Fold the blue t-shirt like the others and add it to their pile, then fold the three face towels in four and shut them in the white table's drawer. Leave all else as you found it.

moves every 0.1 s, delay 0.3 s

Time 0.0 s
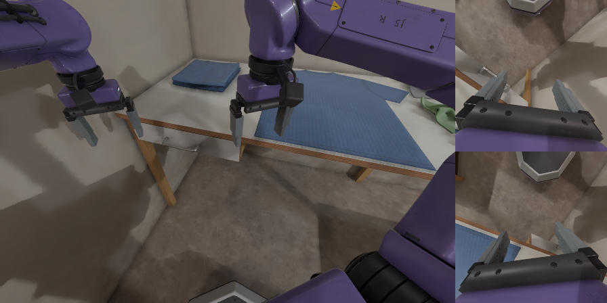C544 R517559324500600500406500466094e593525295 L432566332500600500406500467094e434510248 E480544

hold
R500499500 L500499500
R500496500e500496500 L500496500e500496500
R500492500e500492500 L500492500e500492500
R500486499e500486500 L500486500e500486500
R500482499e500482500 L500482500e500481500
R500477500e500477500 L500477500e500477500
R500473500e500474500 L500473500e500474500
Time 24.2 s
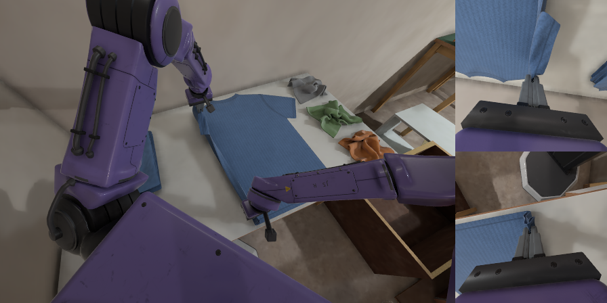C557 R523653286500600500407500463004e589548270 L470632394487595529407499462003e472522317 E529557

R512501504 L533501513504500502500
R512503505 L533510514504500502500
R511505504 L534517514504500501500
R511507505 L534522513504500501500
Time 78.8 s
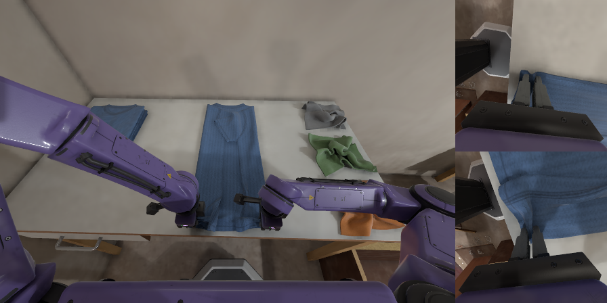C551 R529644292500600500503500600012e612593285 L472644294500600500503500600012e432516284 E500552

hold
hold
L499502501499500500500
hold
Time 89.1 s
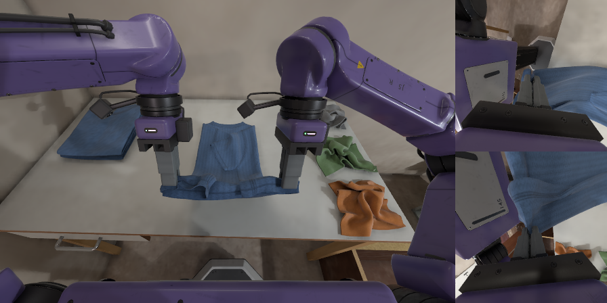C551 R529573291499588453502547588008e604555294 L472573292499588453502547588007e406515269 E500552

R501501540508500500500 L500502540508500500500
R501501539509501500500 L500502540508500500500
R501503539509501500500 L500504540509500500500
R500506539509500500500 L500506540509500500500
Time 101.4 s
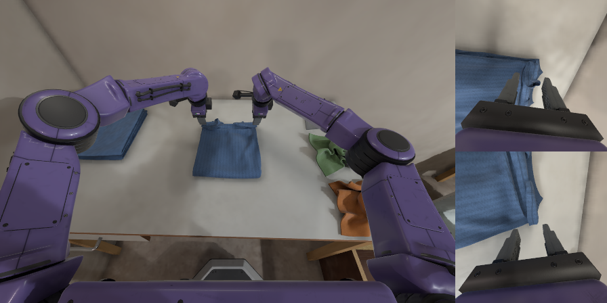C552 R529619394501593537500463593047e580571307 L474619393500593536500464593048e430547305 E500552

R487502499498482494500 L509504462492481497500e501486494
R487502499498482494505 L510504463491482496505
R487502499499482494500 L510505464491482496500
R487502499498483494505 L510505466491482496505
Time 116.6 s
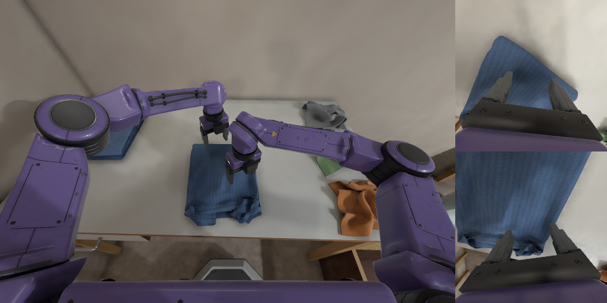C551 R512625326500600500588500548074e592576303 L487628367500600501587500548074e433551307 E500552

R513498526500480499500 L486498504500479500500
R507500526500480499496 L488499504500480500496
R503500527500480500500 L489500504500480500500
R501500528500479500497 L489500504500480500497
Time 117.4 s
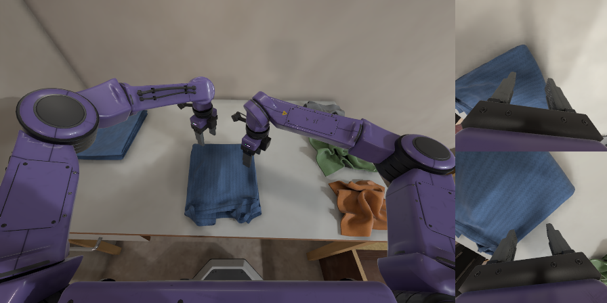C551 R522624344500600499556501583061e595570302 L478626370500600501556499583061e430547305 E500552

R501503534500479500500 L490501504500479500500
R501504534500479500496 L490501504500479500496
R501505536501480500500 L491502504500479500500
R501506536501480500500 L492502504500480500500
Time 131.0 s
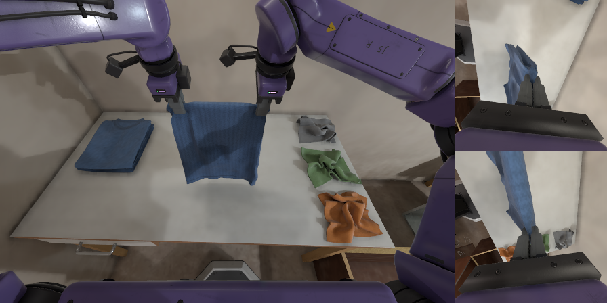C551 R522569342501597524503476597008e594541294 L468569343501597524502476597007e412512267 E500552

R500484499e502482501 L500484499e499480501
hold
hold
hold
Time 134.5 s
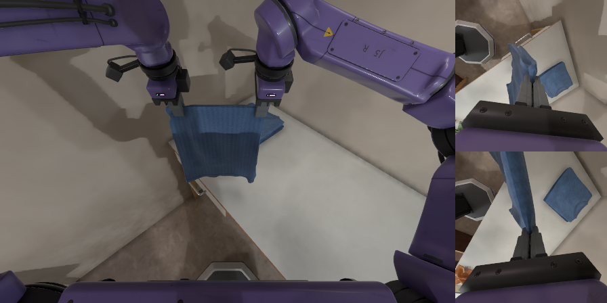C552 R521571342501597524502476597008e594541294 L468571343501597525502475597007e411511267 E500552

B500500568
B500500561
B500500555
B500500548
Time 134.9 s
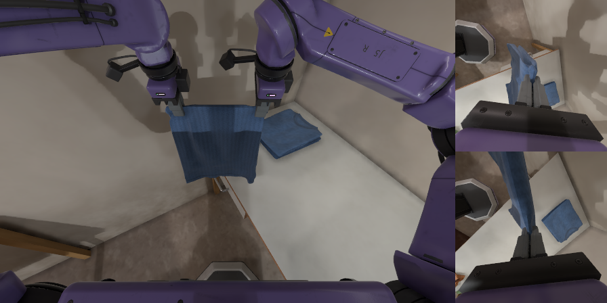C551 R521571342501597524502476597008e594541294 L468571343501597525502475597007e411511267 E500552

B500500541
L502500499 B500500533
R502500499 B500500524
B500500516
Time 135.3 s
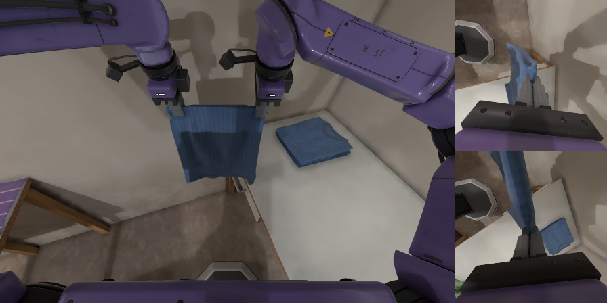C551 R521571342501597524502476597008e594541294 L468571343501597525502475597007e411511267 E500552

L502499500
R502499499 B506500502
B520500499
L500500502500500500500 B536500499
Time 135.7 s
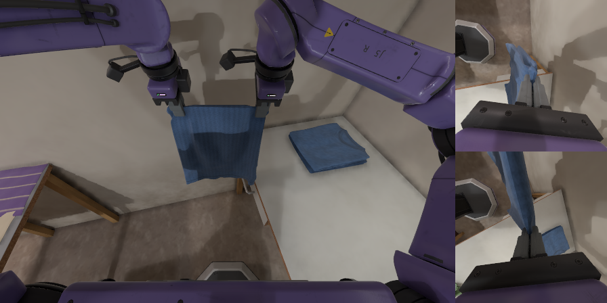C551 R521571342501597524502476597008e595541294 L468571343501597525502475597007e412511267 E500552

B549500499
B557500500
B558500500
B553500500
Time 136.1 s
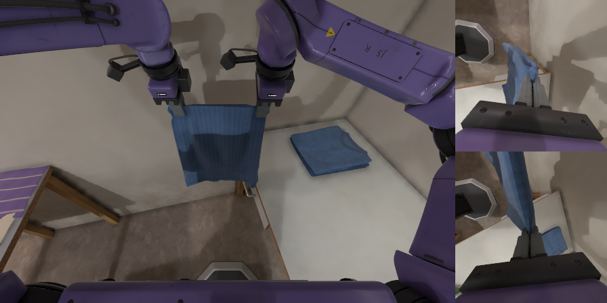C551 R522570342501597525502475597008e594541297 L468570343500597526502474597007e411511270 E500552

R500498496 B541500499
B526500499
B511500498
B504500493
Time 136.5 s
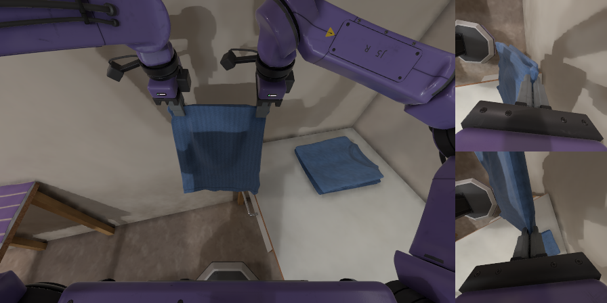C552 R522571341501597524502476597008e595540292 L468571342501597524502476597007e412511265 E500552

L500498495 B504500484
B508500473
R502501503 L502501503 B512500462
R503502504 B516499452
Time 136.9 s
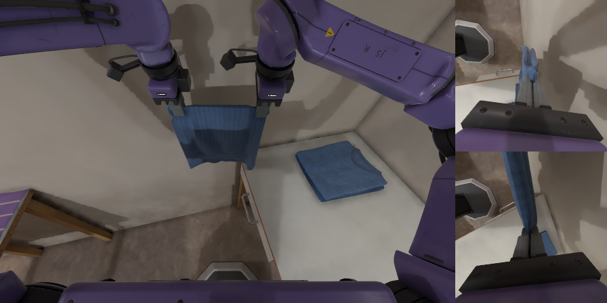C552 R522571342501597524502476597008e595541294 L468571343501597524502475597007e412511267 E500552

L503501503 B519499443
R503500499500500500500 B522499437
R502499498 B524499430
B526498423
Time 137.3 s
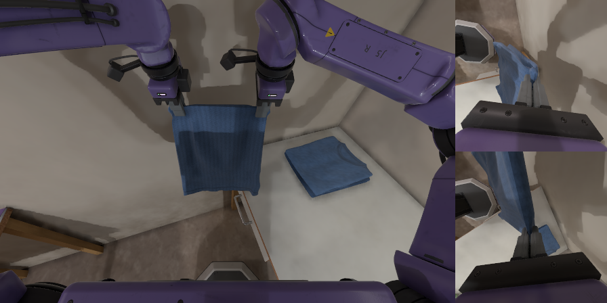C551 R522571342501597524502476597008e595541294 L468571343501597525502475597007e412511267 E500552

L501500501500501500500 B527498418
B528498416
R502500501500501500500 B529498415
B530498412
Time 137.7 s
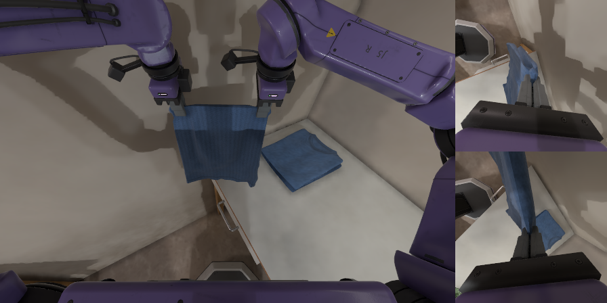C551 R522571342501597524502476597008e595541294 L469571343501597525502475597007e412511268 E500552

B530498413
B529498414
B528498417
B526498421
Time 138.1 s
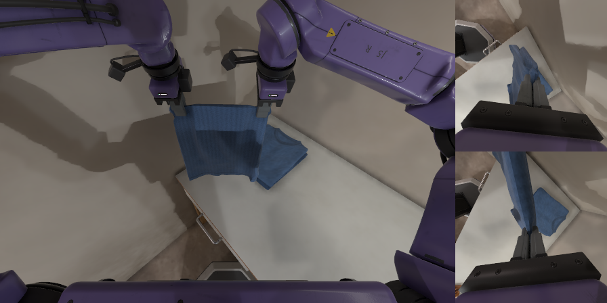C552 R522571342501597524502476597008e595541294 L469571343501597525503475597007e412511267 E500552

B524498427
R500499498 B522498434
L499499498 B520499443
B517499452
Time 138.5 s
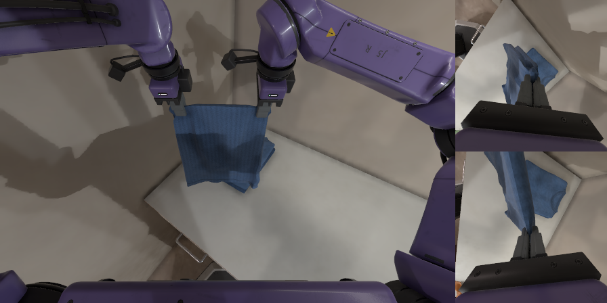C552 R522571342501597524503476597007e595541294 L469571343501597525503475597007e412511267 E500552

R498499499 B514499460
L498499498 B510499469
B507499480
B503499491
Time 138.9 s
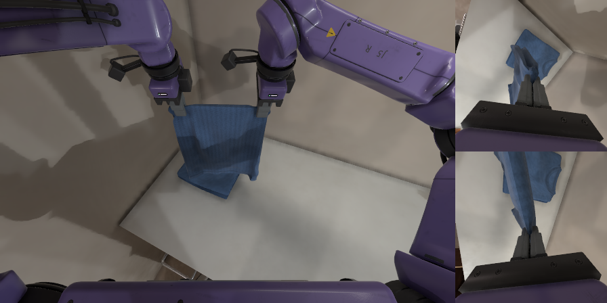C552 R522571342501597524503476597007e594541294 L469571343501597525503475597007e411511267 E500552

R498499498 L498499498
hold
hold
hold
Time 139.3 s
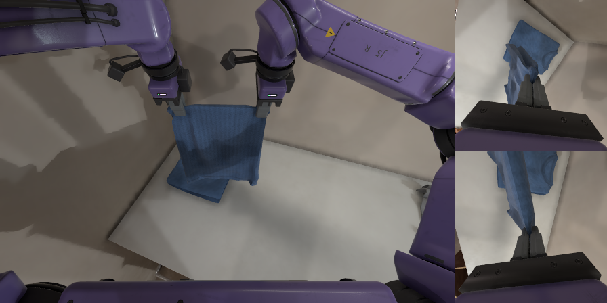C552 R522571342501597524503476597007e594540294 L468571343501597525503475597007e411511267 E500552

hold
hold
hold
hold
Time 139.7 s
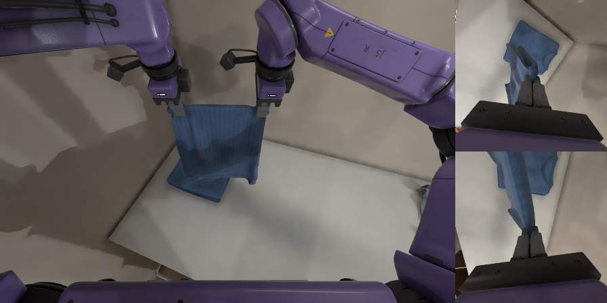C551 R522571342501597524503476597007e595540294 L468571343501597525503475597007e412511267 E500552

B500500500
hold
hold
hold
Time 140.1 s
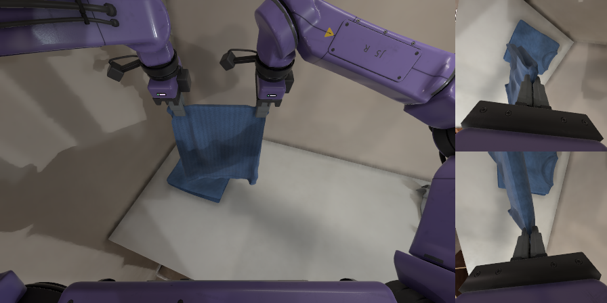C551 R521571342501597524503476597007e594540294 L468571343501597525503475597007e411511267 E500552

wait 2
R497500503501502501500 L497500507501502501500
R493500508502503501500 L495500515503503502500
R489500515504505502500 L492500528504505503500
R486500521506507503500 L489500537506507504500
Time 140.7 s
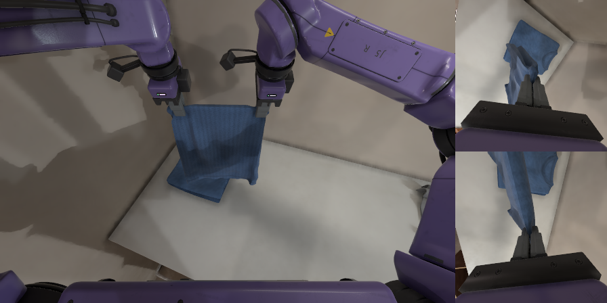C551 R522571342501597524503476597007e594540294 L468571343501597525503475597007e411511267 E500552

R485501525507508504500 L488501542507508504500
R485501527508509504500 L488501544508509505500
R486501527508509504500 L489501544508509505500
R487501527508509504500 L490501544508509505500
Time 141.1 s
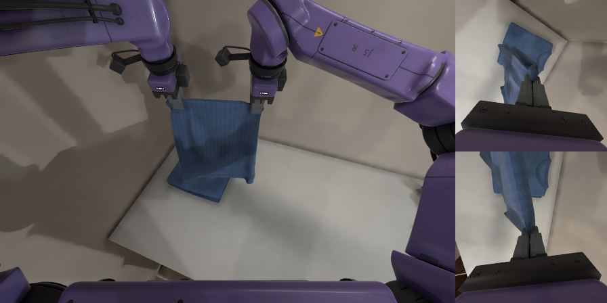C551 R518571347500596529509471595007e591541296 L466571352499596529509471595007e412512271 E500552

R489501529508509504500 L491501544508509505500e504514522
R490502530508508504500 L493502544508509505500e505515522
R492502531508508504500 L494502544508509505500e506516521
R493502532508508504500 L495503543508509504500
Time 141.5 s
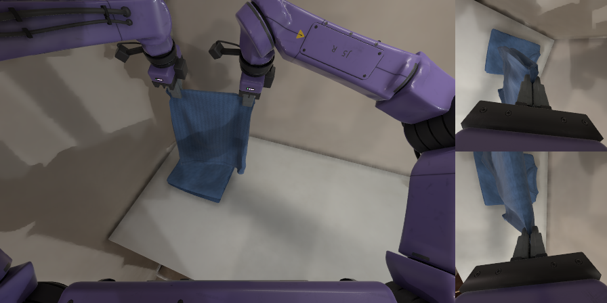C551 R513572356500593536520464591007e587542299 L462572367497593537520464591007e414516277 E500552

R495503532508509504500 L496502543509509504500
R496503532508509504500 L498502542509508505500
R497503532508508503500 L499502542509508504500
R498503533509506502500 L501503542509507503500
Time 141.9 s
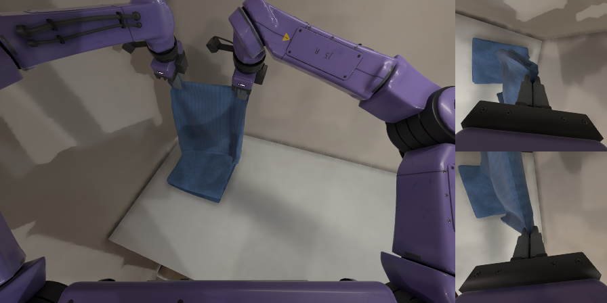C552 R511572366499590544529458586007e582544301 L460573381497590544531459586007e417521285 E500552

R500505534509505501500 L501505542510505501500
R501507536510503500500 L502508542510504500500
R502510538510503499500 L503510542511503499500
R503513539511502499500 L504512542511503499500
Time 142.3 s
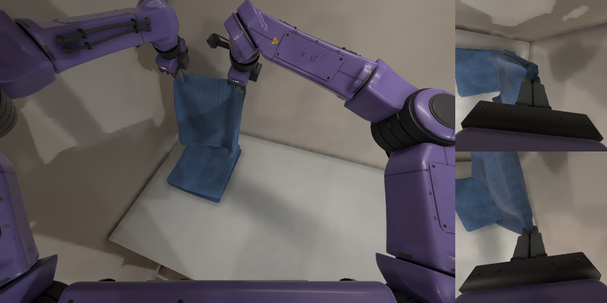C551 R509574377501586551538452579007e578546303 L460574395497585552540453579007e421526291 E500552

R505515541511502499500 L504514542511503499500
R506517542511502498500 L506516542511503499500
R508517544511502498500e487521507 L507517542511503499500
R508518543510502498500 L508518540511502499500
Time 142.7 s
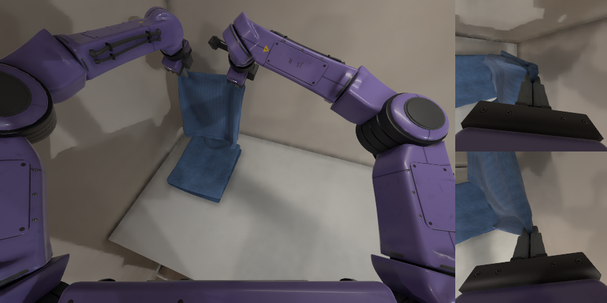C551 R510577389503580560540444573007e574549306 L461577409500579561542445572007e426533298 E500552

R509516538509502499500 L507516535509502499500
R507512529507502499500 L506512527508502499500
R505507518 L504507516
L502502507
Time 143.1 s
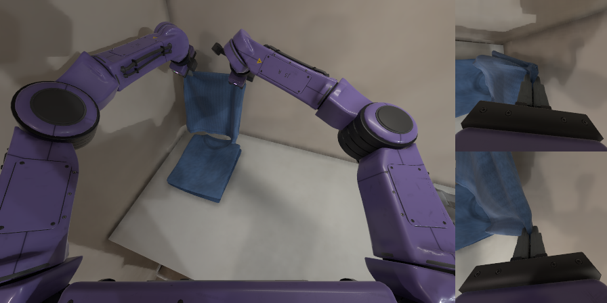C551 R512583404506573568540436565007e569556308 L463583422503572569544437564007e433543304 E500552

R501499501502500500500 L500499502
R500498499
hold
hold
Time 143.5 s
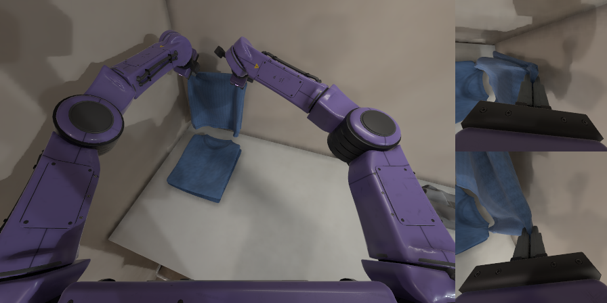C552 R514586410508570571541433562007e565559309 L464586427504568573544433560007e438551307 E500552

hold
hold
hold
hold
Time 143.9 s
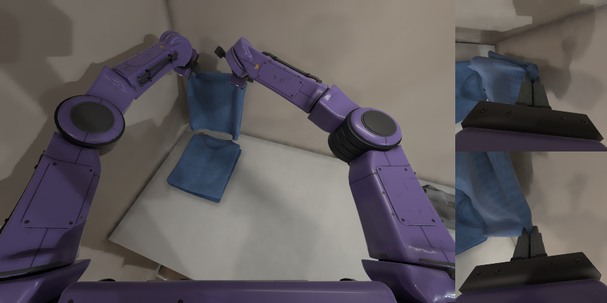C551 R514586410507569572541432561007e566559309 L464586428504568573544433560007e438551307 E500552

hold
hold
hold
hold
